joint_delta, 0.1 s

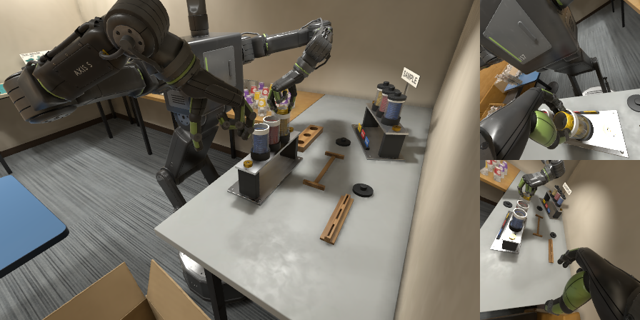R joints 118 81 -96 98 123 -85 -42, 401 -371 365, 0 -1 -100, 46 89 -1, 77, tips 15 1 124, 24 92 125, 6 93 126, -10 40 66, -21 39 59. L joints 101 41 -97 116 133 -78 -82, 294 96 255, 1 -1 -100, 87 50 0, 32, tips 16 -22 124, 24 -68 125, 6 -70 125, -10 -43 56, -22 -42 51. Torso joints 464. Base. Camera 683 -686 573, -52 68 -53, 81 58 -6

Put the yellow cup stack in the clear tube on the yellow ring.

R500500500500500500500499t500500500i500500500m500500500r500500500l500500500 L501500501499501499501486t500501500i500501500m500501500r500501500l500500500 B500500500
